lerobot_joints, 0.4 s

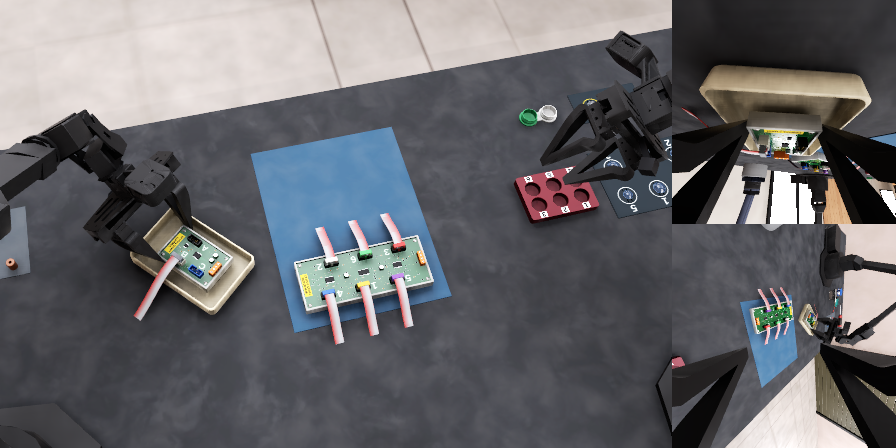R joints 21 -12 113 50 70 4, 318 -213 242, -6 75 -66, -2 66 75, 66. L joints 15 24 105 36 75 -133, 369 270 31, -43 -47 -77, 75 -66 -1, 59. Camera -100 137 959, 45 -9 -89, -12 -99 4
{"right_j1.pos": 21.0, "right_j2.pos": -12.1, "right_j3.pos": 113.3, "right_j4.pos": 50.2, "right_j5.pos": 70.4, "right_j6.pos": 3.9, "right_grip.pos": 99, "left_j1.pos": 14.7, "left_j2.pos": 24.0, "left_j3.pos": 105.1, "left_j4.pos": 35.8, "left_j5.pos": 74.9, "left_j6.pos": -133.2, "left_grip.pos": 90}

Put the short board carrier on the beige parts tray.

{"right_j1.pos": 21.0, "right_j2.pos": -12.1, "right_j3.pos": 113.3, "right_j4.pos": 50.2, "right_j5.pos": 70.4, "right_j6.pos": 3.9, "right_grip.pos": 99, "left_j1.pos": 14.7, "left_j2.pos": 25.1, "left_j3.pos": 105.5, "left_j4.pos": 36.3, "left_j5.pos": 73.5, "left_j6.pos": -134.6, "left_grip.pos": 84}
